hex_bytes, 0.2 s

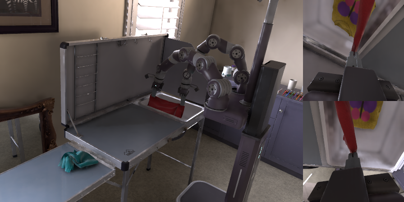R 303 715 1776, 0 100 0, 32 0 95, 2. L 92 695 1842, -15 97 21, -31 16 -94, 2. Base. Camera 1580, 4 37 93, 99 -11 0

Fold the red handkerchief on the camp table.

7F57928247FC7FD853F6981784887A7E280484FFBA800800800
